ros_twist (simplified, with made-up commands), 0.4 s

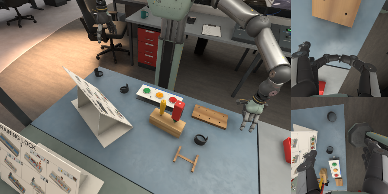R 444 -270 318, 0 0 -100, -100 1 0, 126, tips 0 -72 145, 23 71 147, 0 71 147, -23 71 147. L 475 657 57, 1 0 -100, -98 -19 -1, 2, tips 0 12 129, 23 -81 144, 0 -8 130, -23 -78 145. Base. Camera 1184 357 759, -62 -29 -73, -44 90 2

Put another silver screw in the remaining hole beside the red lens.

right_twist: {linear: {x: 0.000, y: 0.000, z: 0.000}, angular: {x: 0.00, y: 0.00, z: 0.00}}
right_gripper: {position: 0.126}
right_thumb: {thumb_x: 0.000, thumb_y: 0.000, thumb_z: 0.000}
right_index: {index_x: 0.000, index_y: 0.000, index_z: 0.000}
right_middle: {middle_x: 0.000, middle_y: 0.000, middle_z: 0.000}
right_ring: {ring_x: 0.000, ring_y: 0.000, ring_z: 0.000}
left_twist: {linear: {x: 0.006, y: -0.148, z: 0.024}, angular: {x: 0.01, y: -0.02, z: -1.08}}
left_gripper: {position: 0.000}
left_thumb: {thumb_x: 0.000, thumb_y: 0.000, thumb_z: 0.000}
left_index: {index_x: 0.000, index_y: 0.000, index_z: 0.000}
left_middle: {middle_x: 0.000, middle_y: 0.000, middle_z: 0.000}
left_ring: {ring_x: 0.000, ring_y: 0.000, ring_z: 0.000}
cmd_vel: {linear: {x: 0.000, y: 0.000}, angular: {z: 0.000}}
